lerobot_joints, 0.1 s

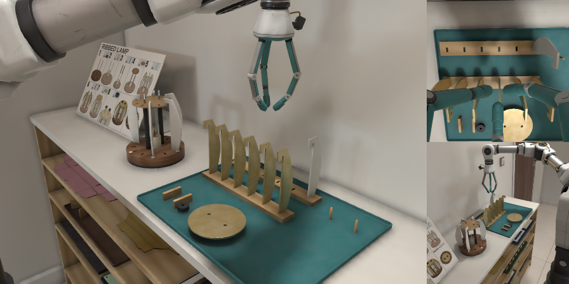R joints 117 36 -112 70 -69 91 -33, 629 -197 228, 0 1 -100, -46 -89 0, 16, tips 0 -15 200, 13 7 199, -12 7 199. Torso joints 341. Base. Camera 59 -779 478, 54 75 -39, 81 -58 -1
{"j1.pos": 117.2, "j2.pos": 36.3, "j3.pos": -111.6, "j4.pos": 70.1, "j5.pos": -69.2, "j6.pos": 90.8, "j7.pos": -32.6, "grip.pos": 9, "thumb_x.pos": 0.0, "thumb_y.pos": -14.6, "thumb_z.pos": 199.6, "index_x.pos": 12.9, "index_y.pos": 7.2, "index_z.pos": 199.4, "middle_x.pos": -12.5, "middle_y.pos": 7.2, "middle_z.pos": 199.1, "t1.pos": 340.6, "forward.pos": 0.0, "left.pos": 0.0, "turn_left.pos": 0.0}

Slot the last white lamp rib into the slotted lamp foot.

{"j1.pos": 115.5, "j2.pos": 37.8, "j3.pos": -111.9, "j4.pos": 60.9, "j5.pos": -71.0, "j6.pos": 92.2, "j7.pos": -62.8, "grip.pos": 9, "thumb_x.pos": 0.0, "thumb_y.pos": -14.5, "thumb_z.pos": 199.6, "index_x.pos": 12.7, "index_y.pos": 7.2, "index_z.pos": 199.4, "middle_x.pos": -12.5, "middle_y.pos": 7.2, "middle_z.pos": 199.1, "t1.pos": 340.8, "forward.pos": 0.0, "left.pos": -0.1, "turn_left.pos": 0.0}
